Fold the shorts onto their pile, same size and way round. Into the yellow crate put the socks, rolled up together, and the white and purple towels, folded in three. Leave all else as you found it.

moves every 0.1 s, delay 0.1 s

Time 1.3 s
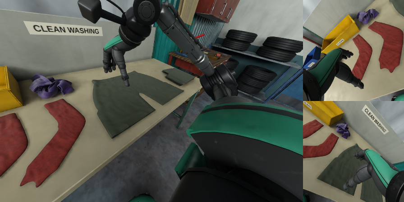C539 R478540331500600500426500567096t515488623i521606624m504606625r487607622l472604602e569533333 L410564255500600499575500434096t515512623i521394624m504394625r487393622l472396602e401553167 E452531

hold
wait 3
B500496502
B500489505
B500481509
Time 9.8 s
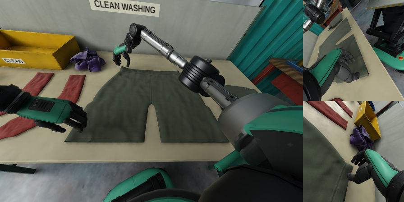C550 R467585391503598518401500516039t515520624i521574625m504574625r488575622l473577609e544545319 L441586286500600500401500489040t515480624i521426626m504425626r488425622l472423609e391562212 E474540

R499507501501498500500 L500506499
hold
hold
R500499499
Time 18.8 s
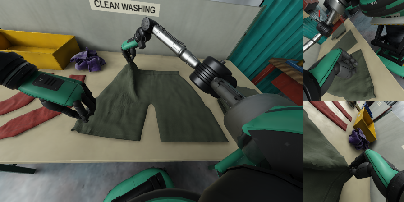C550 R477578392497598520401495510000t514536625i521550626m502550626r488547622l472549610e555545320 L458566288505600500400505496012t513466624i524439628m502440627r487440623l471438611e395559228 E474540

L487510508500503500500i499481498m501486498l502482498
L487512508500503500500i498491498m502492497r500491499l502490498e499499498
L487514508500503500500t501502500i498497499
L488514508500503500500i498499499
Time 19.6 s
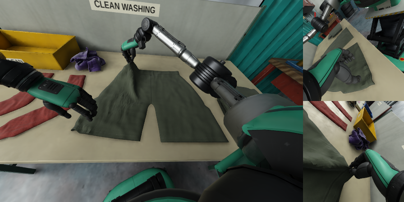C550 R477578392497598520401495510000t514536625i521550626m502550626r488547622l472549610e555545320 L448577294506600499400506504061t515491624i521416625m504415625r487416622l473413609e395561227 E474540

L493516504
L494518503500502500500
L495517503500502500500
L496515502501502500500
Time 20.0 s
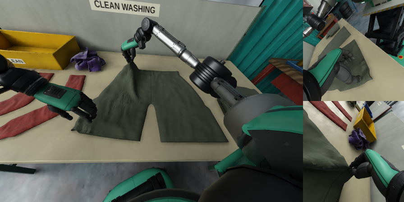C550 R477578392497598520401495510000t514536625i521550626m502550626r488547622l472549610e555545320 L445584295506600499400506508060t515491624i521416625m504415625r487416622l473413609e396562226 E474540

L497512501501502500500
L498509500
L500505500
hold
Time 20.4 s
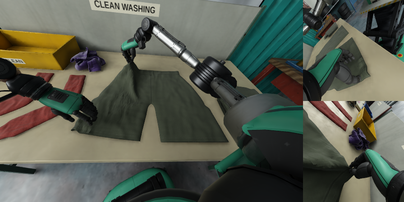C550 R477578392497598520401495510000t514536625i521550626m502550626r488547622l472549610e555545320 L444589296506600499401506510060t515491624i521416625m504415625r487416622l473413609e396564226 E474540

hold
L500499500
hold
L499501500
L497502500
L496504500500500501500
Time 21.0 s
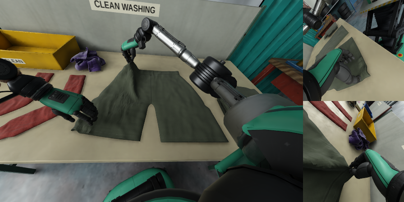C550 R477578392497598520401495510000t514536625i521550626m502550626r488547622l472549610e555545320 L444589296506600500401506510060t515491624i521416625m504415625r487416622l473413609e396564226 E474540

L495505499
L496507499500500501500
L497508500
L499509500
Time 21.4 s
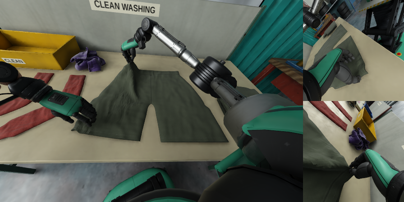C550 R477578392497598520401495510000t514536625i521550626m502550626r488547622l472549610e555545320 L442592296505600500401505510060t515491624i521416625m504415625r487416622l473413609e396564225 E474540

L500508500
L500506500
L500504500
hold
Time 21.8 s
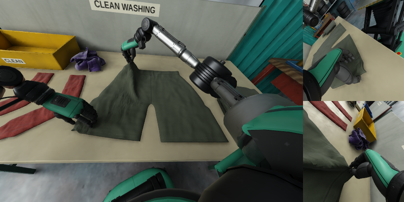C550 R477578392497598520401495510000t514536625i521550626m502550626r488547622l472549610e555545320 L441595296505600500401505510060t515491624i521416625m504415625r487416622l473413609e396565224 E474540

L501501499
hold
hold
L501501500t500496500i500503500m500503500r500503500l500503500
L502501500t500494500i500506500m500505500r500505500l500505500
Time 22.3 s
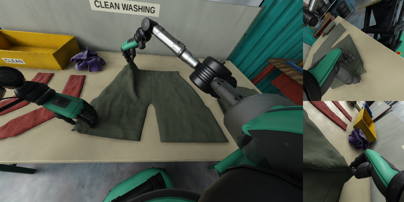C550 R477578392497598520401495510000t514536625i521550626m502550626r488547622l472549610e555545320 L442595296504600500401504510061t515492624i521416625m504416625r487416622l473413609e397566224 E474540

L503501499m500505500
L503501499t500494500i500505500m500505500r500505500l500505500
L503501499t500495500i500505500m500505500r500505499l500505500
L504501500t500495500i500505500m500505500r500506499l500505500
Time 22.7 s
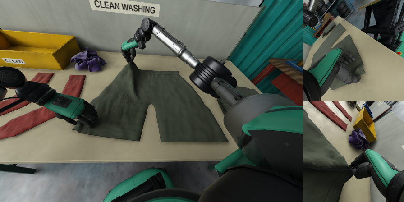C550 R477578392497598520401495510000t514536625i521550626m502550626r488547622l472549610e555545320 L442595296504600500401504510051t515488624i521423625m504421625r487422622l473420609e397566224 E474540

L504501500t500495500i500504500m500505500r500505500l500505500
L503501500t500495500i500504500m500505500r500505500l500505500
L503501499t500495500i500504500m500505500r500505500l500505500
L503501499t500495500i500504500m500505500r500505500l500505500
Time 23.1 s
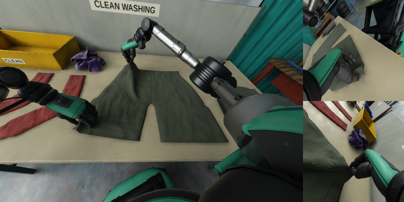C550 R477578392497598520401495510000t514536625i521550626m502550626r488547622l472549610e555545320 L444595296504600500401504510042t515485624i521428625m504427625r487428622l473426609e397566224 E474540

L503500500t500495500i500504500m500505500r500505500l500505500
L503500500t500495500i500504500m500505500r500505500l500505500
L503500500t500495500i500504500m500505500r500505500l500505500
L503500499t500495500i500504500m500505500r500505500l500505500
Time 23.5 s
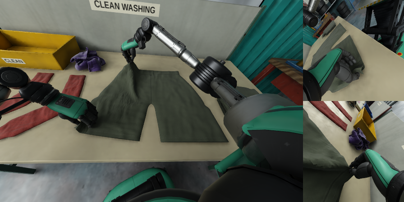C550 R477578392497598520401495510000t514536625i521550626m502550626r488547622l472549610e555545320 L445595296504600500401504510032t515480624i521433625m504433625r487435621l473432609e397566225 E474540

L503500499t500495500i500504500m500505500r500505500l500505500
L503500500t500495500i500504500m500505500r500505500l500505500
L503500500t500495500i500504500m500506500r500505500l500505500
L503500500t500495500i500504500m500506500r500505500l500505500
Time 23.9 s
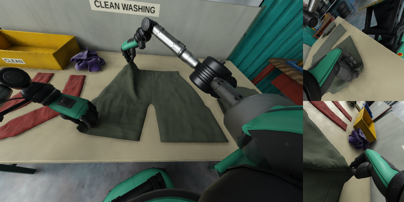C550 R477578392497598520401495510000t514536625i521550626m502550626r488547622l472549610e555545320 L446595295505600500401505510022t515475624i521438625m504439626r487441622l472439609e397566225 E474540

L503500499t500495500i500504500m500506500r500505500l500505500
L503500499t500494500i500504500m500506499r500505500l500505500
L502500500t500494500i500504500m500506499r500505500l500505500
L502500500t500494500i500504500m500506500r500505500l500505500
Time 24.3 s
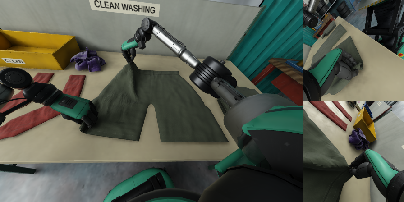C550 R477578392497598520401495510000t514536625i521550626m502550626r488547622l472549610e555545320 L447595295505600500401505510009t515469624i521443625m504446625r487447622l472445609e398567225 E474540

L502500500t500494500i500504500m500505500r500505500l500505500
Lt500493500i500504500m500506500
Lt501492499i500505500
Lt501496499i500505499m501502499
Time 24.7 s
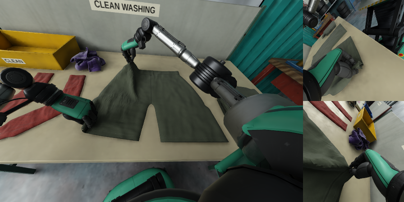C550 R477578392497598520401495510000t514536625i521550626m502550626r488547622l472549610e555545320 L448595295505600500401505510004t514467626i521446626m503450626r487452622l472450609e398567225 E474540

Li500506499
L500500500t501487497m501505498
L501497499t502479494i499507497m500507497
L503492499t503472490i499511495m500509496
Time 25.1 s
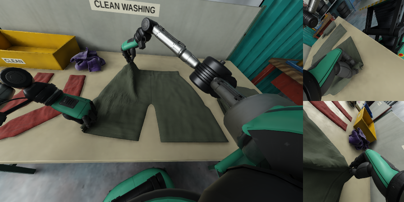C550 R477578392497598520401495510000t514536625i521550626m502550626r488547622l472549610e555545320 L448594295505600500401505510002t515467626i521449626m504450626r487453622l472451609e398567225 E474540

L504488499
L504485499
L504485499
L504488499
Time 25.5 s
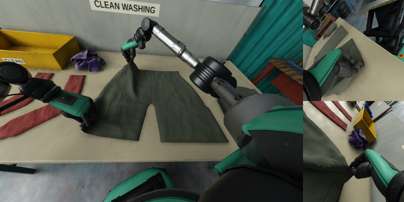C550 R477578392497598520401495510000t514536625i521550626m502550626r488547622l472549610e555545320 L449590295505600500401505510000t515465625i523449626m502450627r487453622l472451609e398566226 E474540

L503491499
L502494499
hold
hold
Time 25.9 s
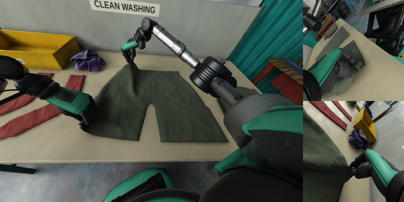C550 R477578392497598520401495510000t514536625i521550626m502550626r488547622l472549610e555545320 L450586295505600500401505510000t515465625i523449626m502450627r487453622l472451609e398565227 E474540

hold
L501496499
R501498500 L503491498500499501500
R501497500 L506486498
R502496499 L508483497500498501500
